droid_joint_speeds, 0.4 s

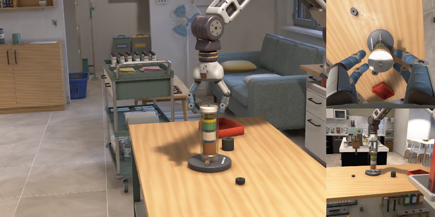R joints -28 47 79 0 53 48, 792 309 191, 0 0 -100, 94 -35 0, 64, tips 19 -41 147, 18 39 147, -18 39 147, -18 -38 147. Torso joints 536. Camera 1114 1885 572, -11 -97 -23, -99 12 -3

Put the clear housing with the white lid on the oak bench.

[0.00, 0.03, 0.01, 0.00, -0.03, 0.00, 0.69, 0.000, 0.032, 0.000, 0.000, -0.019, 0.000, 0.000, -0.019, 0.000, 0.000, 0.017, 0.000, 0.000]
